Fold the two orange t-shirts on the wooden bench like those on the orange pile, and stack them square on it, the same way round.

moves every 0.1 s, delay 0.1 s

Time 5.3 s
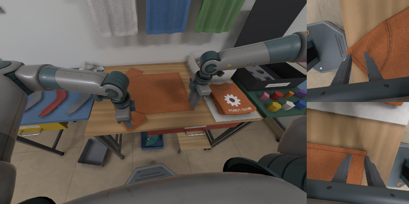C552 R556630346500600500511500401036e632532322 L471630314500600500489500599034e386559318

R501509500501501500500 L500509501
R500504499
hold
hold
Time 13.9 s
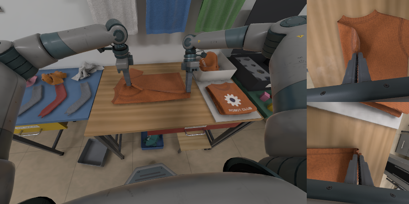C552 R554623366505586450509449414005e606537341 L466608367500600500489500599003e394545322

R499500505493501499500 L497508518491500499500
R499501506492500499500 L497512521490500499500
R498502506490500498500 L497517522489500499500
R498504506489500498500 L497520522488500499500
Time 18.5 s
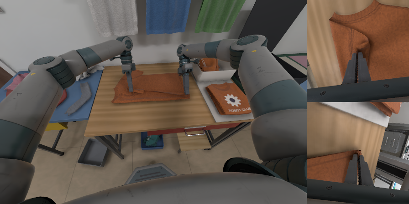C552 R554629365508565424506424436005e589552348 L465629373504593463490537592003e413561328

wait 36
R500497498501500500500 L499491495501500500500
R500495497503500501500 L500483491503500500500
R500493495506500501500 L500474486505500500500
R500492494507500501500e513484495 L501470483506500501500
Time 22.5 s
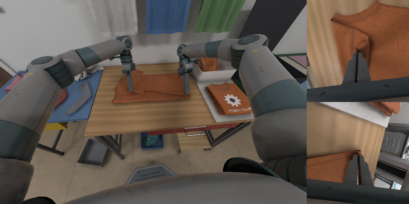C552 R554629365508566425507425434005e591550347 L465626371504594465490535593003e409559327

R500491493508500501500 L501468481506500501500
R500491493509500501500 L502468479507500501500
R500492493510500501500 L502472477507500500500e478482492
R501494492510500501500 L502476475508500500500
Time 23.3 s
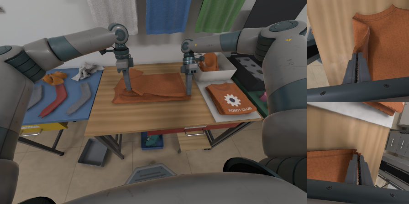C552 R555625360506581441509441420005e606539341 L467610356502598482490519598003e394549322

R500499490509500501500 L503495472504500501500
R500499489509501501500 L503496472504500500500
R500499490508500501500 L502497474504500500500
R500499490507500501500 L501498476504500500500
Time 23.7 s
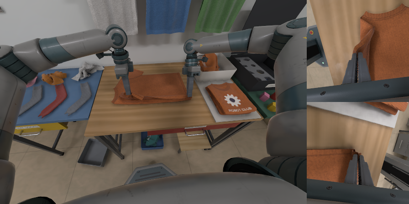C552 R555625357505587451509450414004e612536337 L468609347501599487490513599003e390548320

R500499492506500501500 L501498479503500500500
R500499493505500501500 L502499482503500500500
L501499488
R500499497502500500500
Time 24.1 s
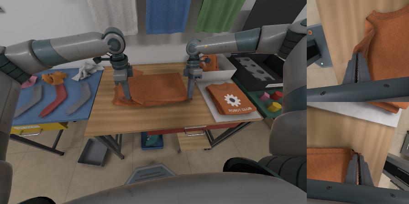C552 R555626355504590457510457410004e616535335 L468609340501600491489509599003e388548319

hold
hold
hold
hold
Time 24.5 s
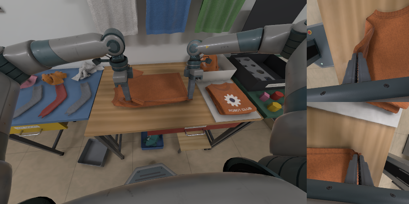C552 R556626354504591458510458410004e616534334 L468609340501600491489509599003e388548318

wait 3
R499499501498500500500 L499499503499500500500e502498501
R499499503496500499500 L499500508498500500500
R499499506494500499500 L498501514496500500500
R499500507494500499500 L498503517495500499500
R499500508493500499500 L497504519494500499500
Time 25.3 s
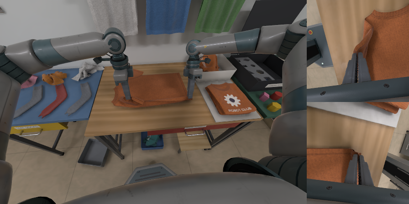C552 R555626356505588453509453412004e613536337 L468609343501599488489512599003e389548320

R498500508492500498500 L498504520494500499500
R498500508491500498500 L497506522494500499500
R498500508490500498500 L497508523494500499500
R499500508490500499500 L497510524493500499500
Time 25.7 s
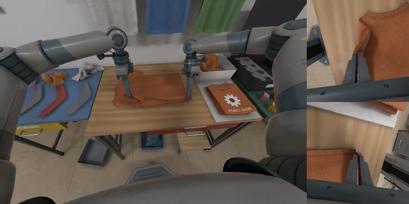C552 R555626359506582444508443418004e607539341 L467612351502598479490521597003e393551321

R498500508490500499500 L497512525493500500500
R499500508491500499500 L496514525492500500500
R498501507492500499500 L497517524492500499500
R499502506493500499500 L497518522492500499500
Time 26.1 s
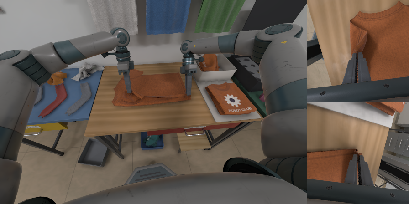C552 R555627362507576435508435425004e599544344 L466616359503595470490530595003e400555325

R499503505493499499500 L497519521492500499500
R499503505493499499500 L497518519493500500500
R499503504494500499500 L498517517494500500500
R499503503494500499500 L498515514495500500500
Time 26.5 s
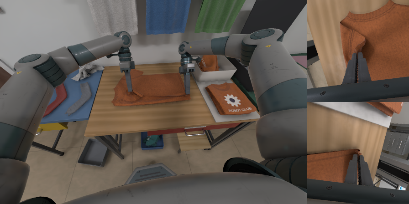C552 R555628364508570429508428431004e593549347 L466623367504592460490540591003e410559328

R499502502495500499500 L498514512495500499500
R499502502496500499500 L498513509496500499500
R499501502497500499500 L498511507496500500500
L499506504
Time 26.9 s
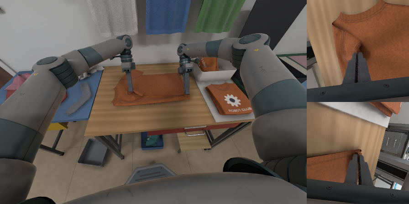C552 R554629366508565425506424435004e588552348 L465628371505589454490546588003e417562329

R500500499
hold
R499499498500500500500
hold
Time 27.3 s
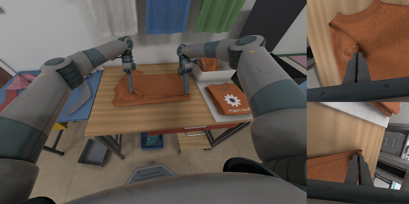C552 R554629366508564424506424436004e588553348 L465629372504588454490547588003e419563330

L499499499500500499510
R500498499502500500500 L499499499501500499503
R500497499503500500505e500494500 L499499499501500500496
R499496500505500501500 L499498499503500500500
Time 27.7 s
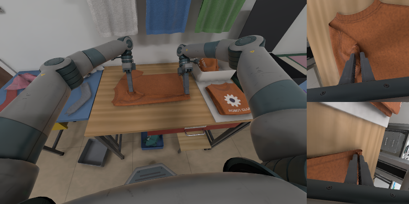C552 R554630366508565424506424435004e588552348 L465629372505589454491546588004e418563329

R499496500507500501511 L500498500503500500506
R499496502508500501500 L499498501504500500500e497495500
R499496503509500501507 L499499502504500500507
R499497503509500501500 L499498504505500500500
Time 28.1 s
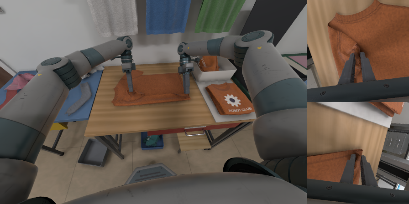C552 R554629367508571430507429430023e592547347 L465629373505590457491543590022e416561329

R499497504510500502500 L498499505505500500500
R499498506512500502500 L498499506507500500500
R498499508513500502500 L498500507508500500503
R498500510514500501500 L498501510509500501500
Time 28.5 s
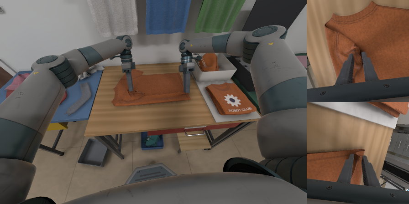C552 R554628369506579439509439421022e598543345 L465629375504593463490537592025e413560329

R497502512515500501503 L498502512510500501500
R498502515515500502500 L498502514510500501500
R498503516515500502500 L498502516510500501500
R498502516515500502500 L498501516510500501500
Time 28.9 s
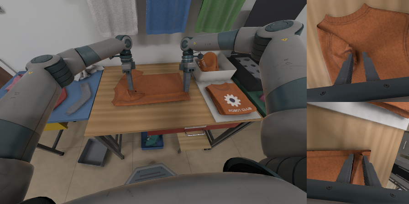C552 R553629374505589454510454412025e602539342 L464629380503597474490526596025e411559328

R497500516514500501500e507491495 L498500516510500501500
R497499515514500501500e505489496 L497499515511500501500
R497498514513500501500e505491496 L497498514511500501500
R498498514513500502500 L497498513510500501500
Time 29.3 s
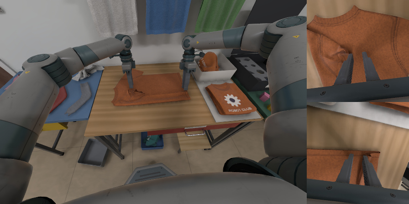C552 R553630379504595469510469405025e605535340 L464630386502599486490514598025e409558328

R499498513511500502500 L498497513509500501500
R498497512510500501500 L499497511508500501500
R498497510508500501500 L499497510507500500500
R498497506 L498498505505500500500
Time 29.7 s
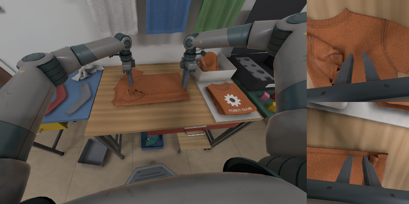C552 R552629385502599483511483402025e608533339 L463629391500600497490503599025e407557327

hold
R499498500501500500500
R500499499
hold
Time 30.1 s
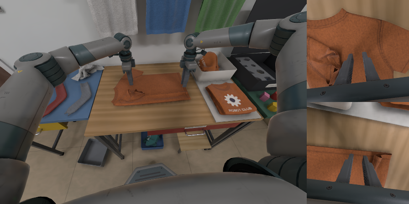C552 R552629386501599485511485402025e609533338 L463629391500600500490500599025e407557327

L500498499500499500500
R499496497502500500500 L500496496500496500500e502497501
R499493495503500500496 L501492493500493500500e498494499
R499489492504500500500 L501489489500490500500
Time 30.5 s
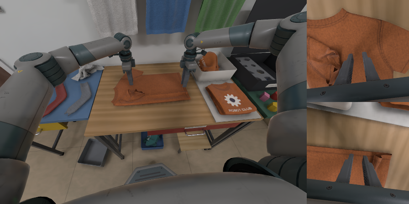C552 R552629385501599486511486402025e610533338 L463628391500600500487500599025e406556327

R498487490505500500496 L502487487500487500500
R498486489506500501500 L502486485500485500500
R499488488507501501496 L503487484500484500500
R499489486507501501500 L504488482500482500500
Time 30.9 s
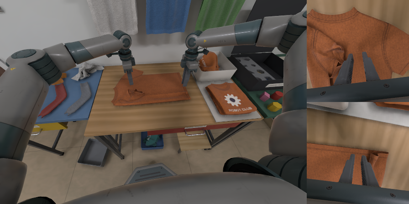C552 R552624382501600493511493401014e614529334 L464624387500600500472500596025e404553326

R499492484507500500497 L504491481500481500500
R499494482505500500500 L504494478500480500500
R499497480503500500497 L504497476500479500500
R500499477e508497494 L504499473500478500500e491499496
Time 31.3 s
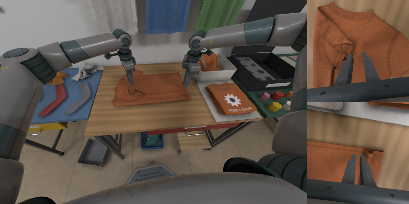C552 R552622377500600500511500401006e619527331 L465621381500600500451500587025e400552325

R500500475e508497494 L504500472500477500500
R500500474e506497495 L504500471500477500500
R500501474499500500494 L505500473499477499500
R500501478 L504500477499478499500
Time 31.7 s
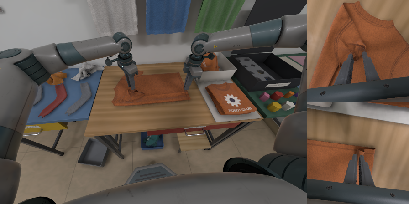C552 R552623369500600501510501401000e622526328 L467622371500600501429499571025e396552323

R500501483 L503500481499479499500
R499503489 L503503485500484500500
R499505493 L502506488500489500500
R499508495 L502510490500493500500
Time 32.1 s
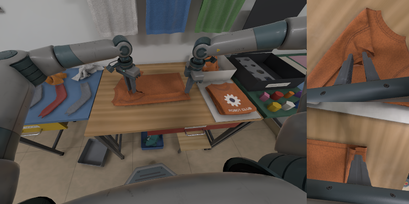C552 R552624364500600500510500401000e623527328 L469622365500600501415500553025e395553322

R499511496 L501512492499494500500
R499512496 L501514494500495500500
R499512497 L501515496500495500500
R499511498 L501514497500496500500
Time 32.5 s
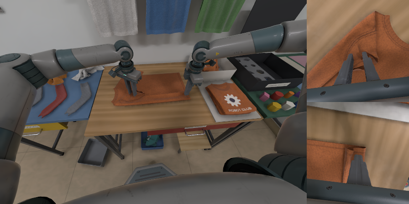C552 R552628363500600500510500401000e623529328 L469627363500600500411500546025e395556322

R499509499 L500512498500496500500
R499507501 L499508502
R499504504 L498504507
R498502508 L498501513
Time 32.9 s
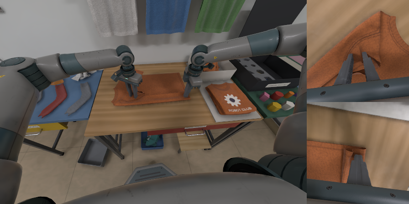C552 R552631363500600500510500401000e623531329 L469631363500600500409500543025e395558322

R498501510 L498501517
R498500512 L498500519e509499504
R498500513 L497500521e509497504
R497499514 L497499522
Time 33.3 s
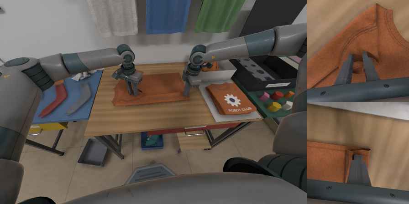C552 R551632367500600500510500401000e621531331 L469632369500600500409500543025e398558323

R497499515e490500507 L497499522
R497499516e488499508 L498499523
R498499516 L497499523
R498499516 L498499522
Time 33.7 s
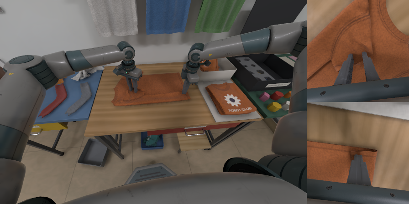C552 R551632372500600500510500401000e618531333 L468632377500600500409500543025e402558325

R498499515 L498499520
R498499514 L498499519
R497498513 L497499517
R497498511 L498499514
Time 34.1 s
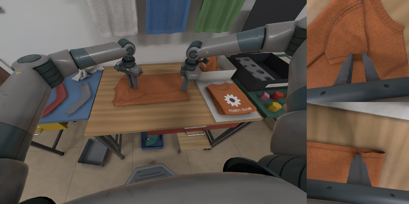C552 R550632378500600500510500401000e616532334 L467632385500600500409500543025e406558327

R498498509 L498499511
R499499505 L498499507
hold
hold
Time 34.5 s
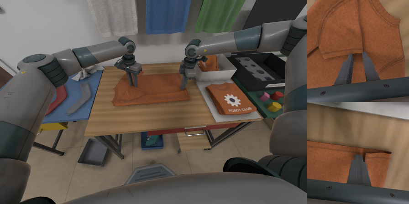C552 R550632381500600500510500401000e614532335 L467632389500600500410500543025e408558327

hold
R499493500501500498510 L500493500503500498500
R500487501501500496509 L499488502505500497500
R499481503501499494500 L499481505508500496500
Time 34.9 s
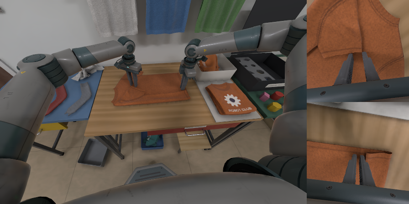C552 R550630381503600501510501401008e613531335 L467630389502600504410500543025e406557327

R499479505501499492505 L497480507510500495503
R498481509501499491500 L498481511512500494500
R499485513501500490503 L496485515513500494500
R499490520501500488500 L495490522513500494500e484500493
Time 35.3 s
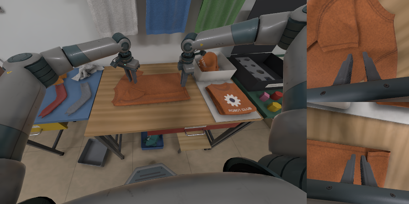C552 R550624385513599502511500401017e608527338 L466624394508598518410500543028e399556324

R500494527502500486504e456493518 L492495530513499494500
R499497538502500484500 L488498541514499493500
R499498547503500483503 L484499549514499493500
R498499552503500483500e439519523 L482499555515500493500
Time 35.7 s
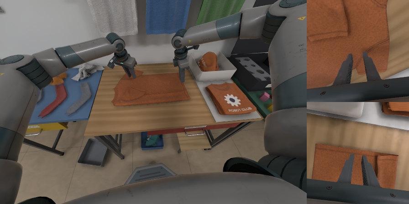C552 R550623396528596503511500401024e591525344 L463623406514594531409500542028e395558322

R499499553503499483504e440528521 L483499556515500494500
R499500547502500483500 L485499552515499494500
R499500540502500484500 L489499545514499494500
R498501529502500488500 L493501535511499495500
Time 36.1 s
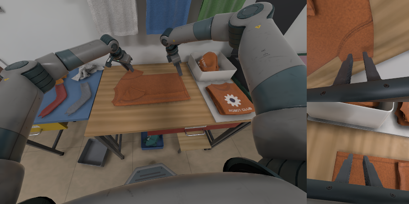C552 R549623413547588504511499401028e571534350 L458623424521586546409500541028e396562322

R497503521502499492500 L496504527
R498507514502499496500 L500507520504500499500
R499511510 L503509516503500499500
R500511507501500498500 L504510512
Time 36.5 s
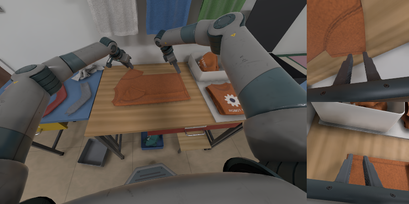C552 R548626420553585506512500401028e562539351 L457626433523583551409500541028e400566323

R499510504 L504510509
R499506502
L502502501501500500500
hold
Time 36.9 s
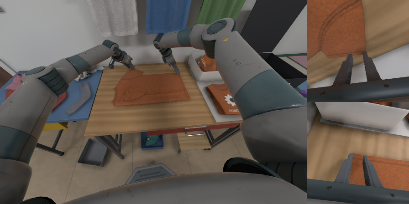C552 R548629421554584506512500401028e559542352 L458629435524582552409500541028e403568324

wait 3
L500499499
R501499498
hold
hold
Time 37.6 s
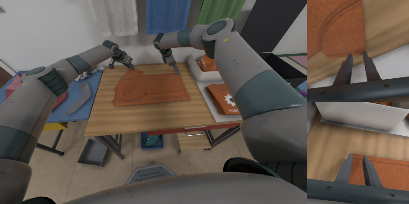C552 R548629421554584506512500401028e560542352 L458629436524582552409500541028e403568324

hold
R501501498 L500501500
R502504499e498512501 L500504501
R503506499e500515501 L501506501501499500500
R503506499e500515501 L501506501
